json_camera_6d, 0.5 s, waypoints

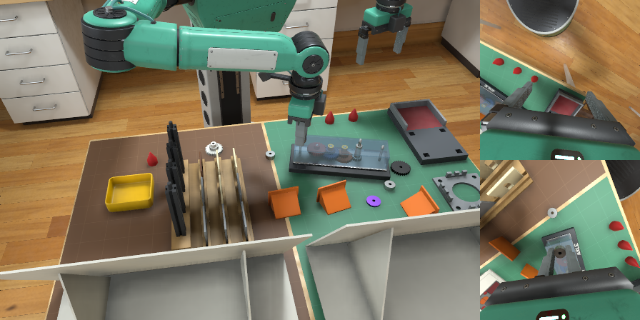R 142 -55 920, 4 73 68, 30 -66 69, 23. L 362 -277 1034, 4 73 68, 90 -32 29, 110. Camera 673, -5 -73 -68
{"right": {"position": [0.142, -0.055, 0.920], "rotation": [-0.951, -0.178, 0.252, 0.305, -0.661, 0.686], "gripper": 0.023}, "left": {"position": [0.362, -0.277, 1.034], "rotation": [-0.430, -0.604, 0.671, 0.902, -0.324, 0.287], "gripper": 0.110}}

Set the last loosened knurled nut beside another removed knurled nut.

{"right": {"position": [0.142, -0.055, 0.920], "rotation": [-0.512, -0.572, 0.641, 0.858, -0.379, 0.348], "gripper": 0.048}, "left": {"position": [0.363, -0.277, 1.034], "rotation": [-0.430, -0.603, 0.671, 0.901, -0.324, 0.287], "gripper": 0.110}}
